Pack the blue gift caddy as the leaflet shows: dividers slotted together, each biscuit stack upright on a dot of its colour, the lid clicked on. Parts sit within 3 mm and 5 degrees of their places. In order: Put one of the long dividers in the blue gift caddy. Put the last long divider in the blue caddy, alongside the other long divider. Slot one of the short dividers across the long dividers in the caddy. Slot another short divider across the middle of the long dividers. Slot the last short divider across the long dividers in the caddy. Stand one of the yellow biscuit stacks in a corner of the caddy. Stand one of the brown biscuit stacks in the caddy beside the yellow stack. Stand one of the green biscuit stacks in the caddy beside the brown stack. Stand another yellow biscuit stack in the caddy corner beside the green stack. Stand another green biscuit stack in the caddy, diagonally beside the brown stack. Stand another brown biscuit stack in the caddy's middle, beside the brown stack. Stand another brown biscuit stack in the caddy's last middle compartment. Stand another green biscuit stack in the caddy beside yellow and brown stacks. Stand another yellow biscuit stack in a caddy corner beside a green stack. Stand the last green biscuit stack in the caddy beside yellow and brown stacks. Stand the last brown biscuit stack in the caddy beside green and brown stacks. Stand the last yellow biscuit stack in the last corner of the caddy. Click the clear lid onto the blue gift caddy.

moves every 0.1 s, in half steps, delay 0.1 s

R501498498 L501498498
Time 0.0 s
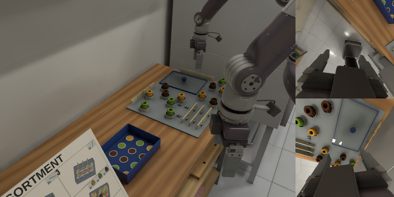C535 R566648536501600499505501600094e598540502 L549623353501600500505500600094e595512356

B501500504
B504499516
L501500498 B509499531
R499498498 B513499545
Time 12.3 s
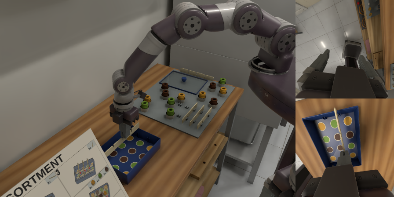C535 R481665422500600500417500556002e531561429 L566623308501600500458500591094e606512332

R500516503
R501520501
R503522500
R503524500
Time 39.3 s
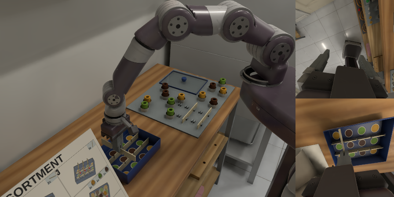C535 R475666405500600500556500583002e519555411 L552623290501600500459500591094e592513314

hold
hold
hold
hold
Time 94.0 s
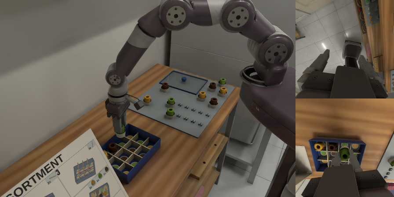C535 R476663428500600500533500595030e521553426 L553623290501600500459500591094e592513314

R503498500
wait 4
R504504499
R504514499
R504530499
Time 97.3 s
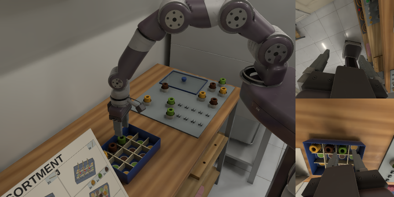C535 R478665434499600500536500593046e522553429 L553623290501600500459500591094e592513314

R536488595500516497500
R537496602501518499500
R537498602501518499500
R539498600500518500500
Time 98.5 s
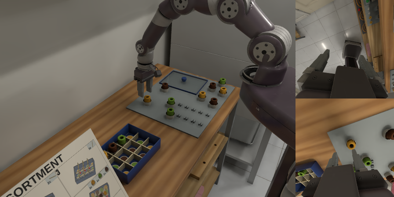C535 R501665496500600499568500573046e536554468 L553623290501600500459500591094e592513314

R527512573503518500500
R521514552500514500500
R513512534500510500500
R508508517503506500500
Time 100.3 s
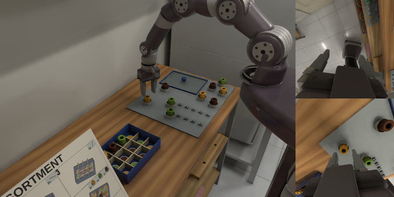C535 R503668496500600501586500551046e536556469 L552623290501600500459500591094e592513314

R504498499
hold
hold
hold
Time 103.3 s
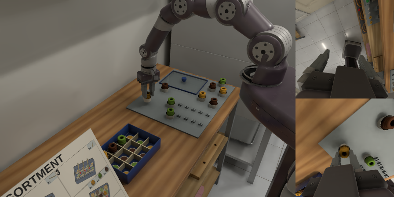C535 R503668496500600500586500551030e536554468 L552623290501600500459500591094e592513314

R484446444499510499500
R475464417499514499500
R470482400499514501500
R470492394499514501500
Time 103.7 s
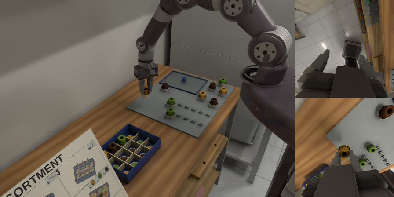C535 R498658483500600501590499543030e534546457 L553623290501600500459500591094e592513314

R470498394497514500500
R470498394497514500500
R469500393499514501500
R468502393499516501500
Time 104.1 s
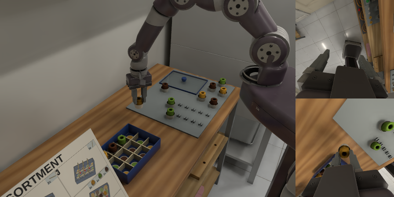C535 R492658461500600501594499534030e529545444 L552623290501600500459500591094e592513314

R471508401499516501500
R475514414499514501500
R481518433499512501500
R488518454499510501500
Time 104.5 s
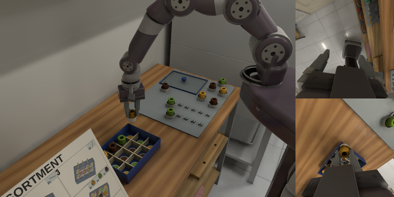C535 R485660442500600501597500523030e525547433 L552623290501600500459500591094e592513314

R495512474499506501500
R499504490
hold
hold
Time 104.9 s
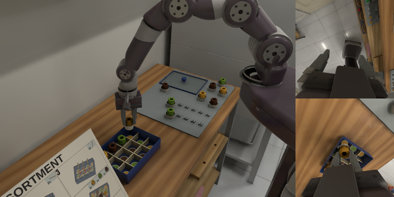C535 R484663437500600500598500520030e524549431 L553623290501600500459500591094e592513314

hold
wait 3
R504506499
R506514497500502500500
R506530497
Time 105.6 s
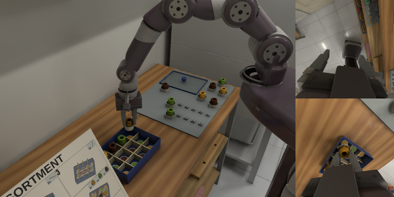C535 R484665437500600500598500519030e524550431 L553623290501600500459500591094e592513314

R504542499
R503546500
R501542499
R501534499
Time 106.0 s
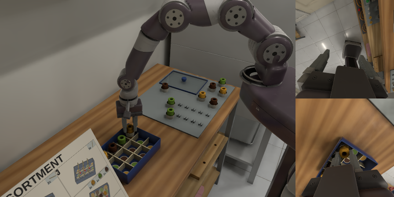C535 R484674437500600500598500519030e521558432 L552623290501600500459500591094e592513314

R503522500
R503510500
hold
hold
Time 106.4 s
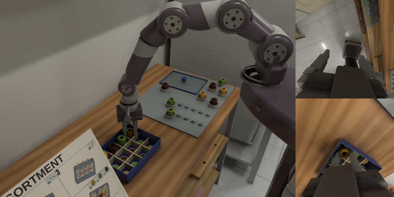C535 R484677437500600501598500519030e521560432 L553623290501600500459500591094e592513314

hold
R503504500499500499510
R503504500500500500506
hold
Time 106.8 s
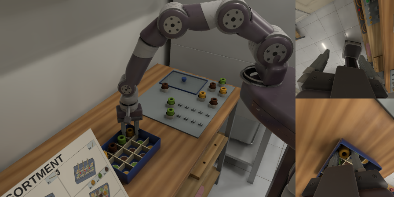C535 R484678437500600500598500519037e521561432 L552623290501600500459500591094e592513314

hold
hold
hold
hold
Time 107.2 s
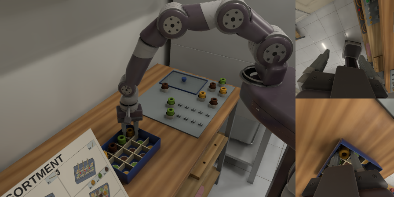C535 R485677437500600500598500519036e521561432 L553623290501600500459500591094e592513314

R501484501
R501468501
R501454499
R506450503500498500510
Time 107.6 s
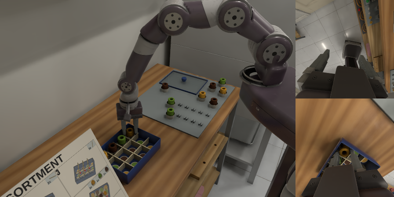C535 R484672437500600500598500519036e522556432 L552623290501600500459500591094e592513314

R520454522499490499500
R538462544499480499500
R551476564500474500500
R562488576500470500500
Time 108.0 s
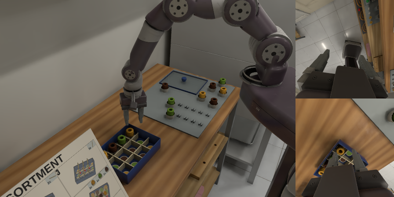C535 R491664445499600500595501531046e527548437 L553623290501600500459500591094e592513314

R568496582501466499500
R568498582501466499500
R568500582501466499500
R569498583501466499500
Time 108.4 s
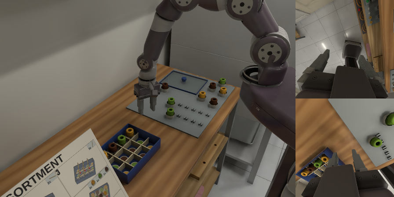C535 R503664460499600499586501550046e531545446 L553623290501600500459500591094e592513314

R569498583501466499500e530492562 Le500498500
R566498583503466500500
R568502582503466500500
R568506582501468499500
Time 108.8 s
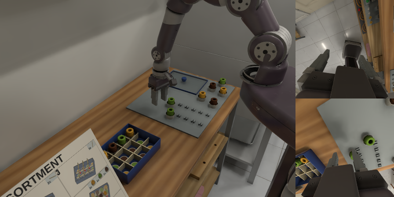C535 R518664479499600499569501572046e541543462 L553623290501600500459500591094e592513314

R561512572503468497500
R550516560503468497500
R537516542501472499500
R525512526501480499500
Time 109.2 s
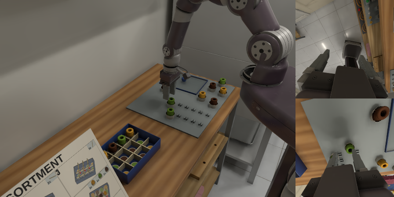C535 R529667491500600499551501586046e547546471 L553623290501600500459500591094e592513314

R514508512503490500500
R507502504
hold
R503498500500500500500
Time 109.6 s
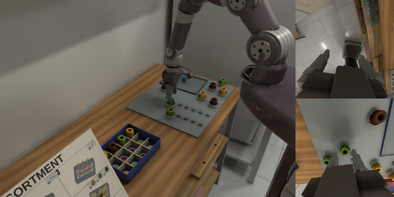C535 R530669493500600500547500588046e548547473 L553623290501600500459500591094e592513314

R501498499
hold
hold
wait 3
R503508500
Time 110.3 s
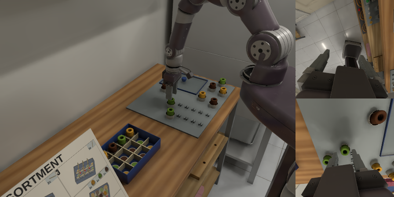C535 R530669493500600500547500588046e548547473 L552623290501600500459500591094e592513314

R504518499
R504526499
R501526499
R501520499
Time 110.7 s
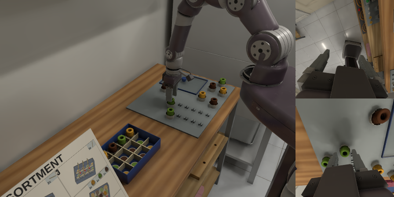C535 R530673493500600500547500588046e547552474 L552623290501600500459500591094e592513314

R501512499
hold
R504500499
R503498500500500500480
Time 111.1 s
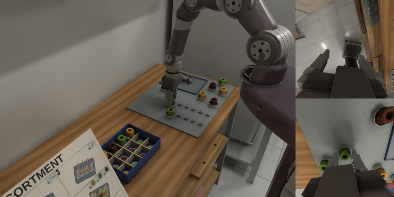C535 R530676493500600500547500588046e547553474 L552623290501600500459500591094e592513314

hold
R501498499
hold
hold
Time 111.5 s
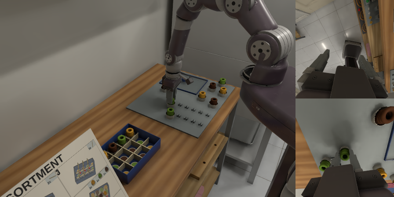C535 R530676493500600500547500588030e546554475 L552623290501600500459500591094e592513314

R501498499500500500494
hold
hold
R503482500
R503466500
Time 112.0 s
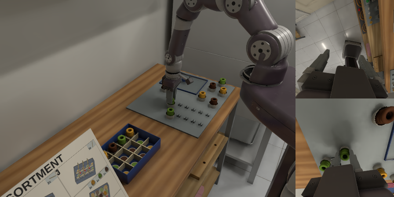C535 R530675493500600500547500588030e547553474 L552623290501600500459500591094e592513314

R503454497
R500448494500498500500
R491440481500490500500
R479440462500482500500
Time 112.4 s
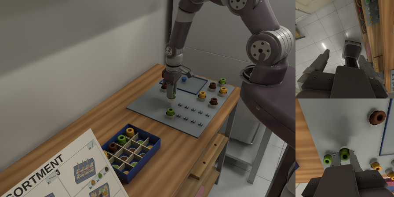C535 R529664492500600500545500589030e548543470 L553623290501600500459500591094e592513314

R464456435500474500500
R451476415499470499500
R446490403497468500500
R444496402499466501500
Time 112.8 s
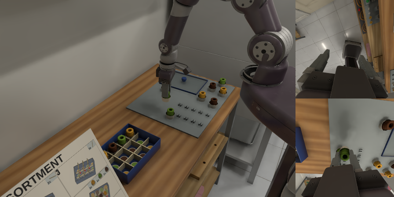C535 R520658476501600501526499597030e543538459 L553623290501600500459500591094e592513314

R444498402499466501500
R444498402499468501500
R444498402499468501500
R443500400499466501500
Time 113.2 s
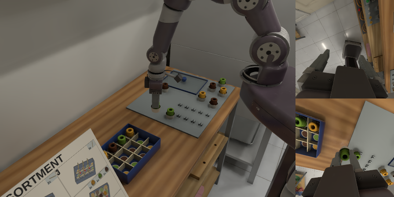C535 R508658456500600501502499600030e535538445 L552623290501600500459500591094e592513314

R443500400497466500500
R444498402497468500500
R444498402499468501500
R441498402497468503500
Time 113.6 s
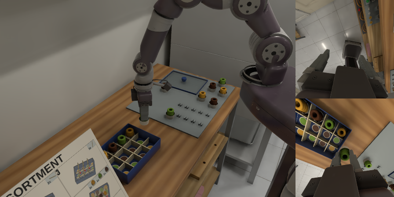C535 R495658436501600501479499598030e529540431 L552623290501600500459500591094e592513314

R443500400497466503500
R444500402499466501500
R444502402499468501500
R444506405499468501500
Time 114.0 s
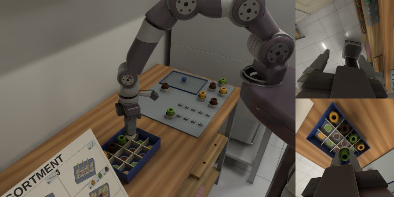C535 R483658416500600501456500590030e525545418 L553623290501600500459500591094e592513314

R451512415499466501500
R460518431499468501500
R472520452499474501500
R483518470499480501500
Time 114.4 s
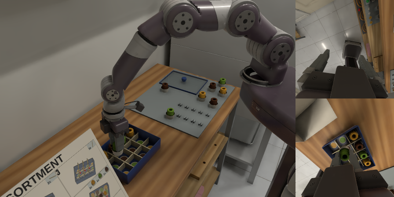C535 R475661402501600501439500580030e522552411 L552623290501600500459500591094e592513314

R491510484
hold
hold
R503498500
hold
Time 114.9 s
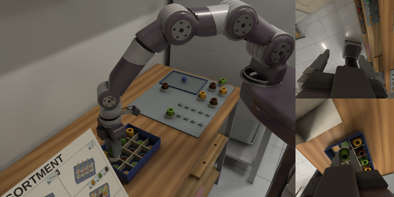C535 R473663399500600500434500576030e521556408 L553623290501600500459500591094e592513314

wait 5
R503498503
hold
hold
hold
R500502500
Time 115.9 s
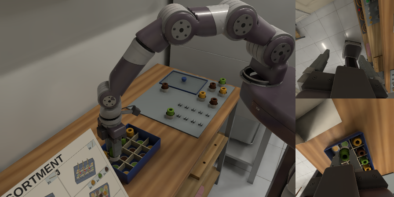C535 R473663399500600500434500576030e521556408 L553623290501600500459500591094e592513314

R499510501
R499526501
R500540500
R503546500
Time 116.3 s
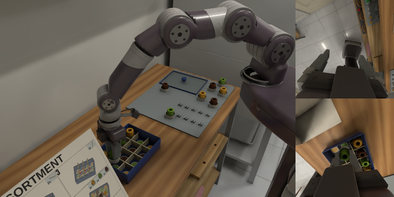C535 R472669399500600500434500576030e519561408 L553623290501600500459500591094e592513314

R503544500
R501534501
R501522501
R503510500
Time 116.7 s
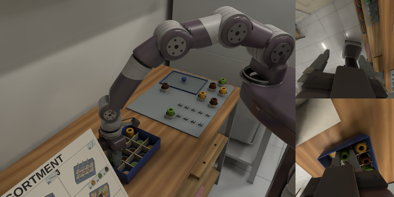C535 R472677399500600500434500576030e518568408 L553623290501600500459500591094e592513314

hold
hold
hold
R503502500500500500510
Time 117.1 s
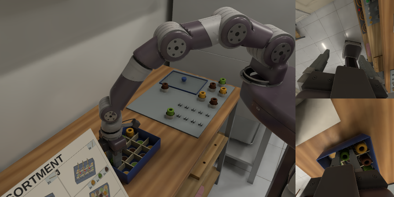C535 R472677399500600500434500576030e518568408 L553623290501600500459500591094e592513314

R503502500500500500506
hold
R500496500
hold
hold
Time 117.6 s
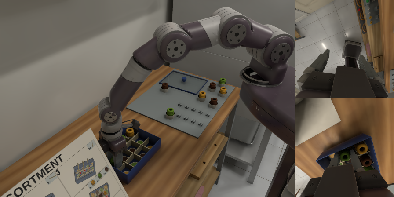C535 R473677399500600500434500576036e518568408 L553623290501600500459500591094e592513314

hold
R503462500
R504432504500500500510
R513432529500504500500
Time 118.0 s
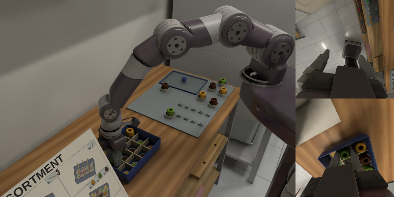C535 R472671400500600500434500576044e519562408 L552623290501600500459500591094e592513314

R528454559500508500500
R535474585500512500500
R542488601500514497500
R544496606500514497500
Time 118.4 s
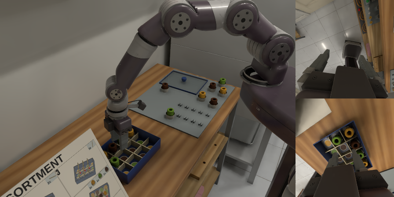C535 R479664415499600500441500580046e522552418 L553623290501600500459500591094e592513314

R546498608501514499500
R547498606501516499500
R546498605501516499500
R544498606503514500500
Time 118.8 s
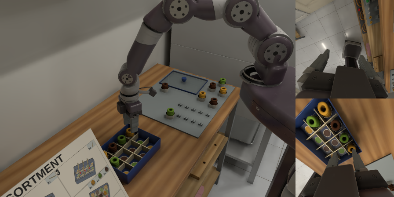C535 R487664435500600499449501586046e524549429 L553623290501600500459500591094e592513314

R546500608501514499500
R546498608501516499500
R546498608501516499500
R546498608503514500500
